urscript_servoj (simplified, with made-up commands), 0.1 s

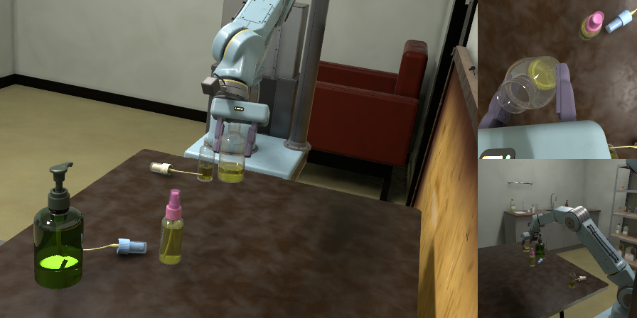R joints -30 38 -28 73 11 47 161, 731 162 218, 53 8 -84, 11 -99 -3, 46. Torso joints 394. Base. Camera 1699 445 588, -90 -23 -36, -29 95 11
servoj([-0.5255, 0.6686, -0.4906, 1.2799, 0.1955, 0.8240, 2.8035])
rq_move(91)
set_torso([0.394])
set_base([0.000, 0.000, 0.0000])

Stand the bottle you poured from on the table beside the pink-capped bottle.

servoj([-0.5569, 0.8088, -0.6033, 1.1113, 0.2577, 0.8756, 2.8291])
rq_move(99)
